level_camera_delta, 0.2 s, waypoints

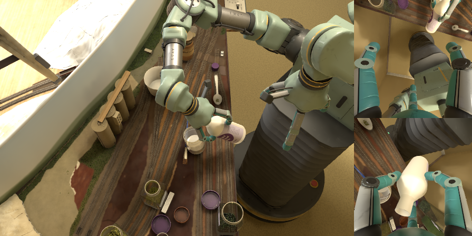R 98 902 460, 57 82 2, 44 -28 -85, 59, tips 0 -36 146, 30 19 146, -36 19 146. L 253 673 367, 0 100 0, -69 0 73, 142, tips 0 82 147, 71 -41 147, -71 -41 147. Camera 2031, -3 88 48, 100 3 0

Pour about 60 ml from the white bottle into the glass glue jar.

R497504488499521486485t500525491i471486487m533480485 L500500500500500500500
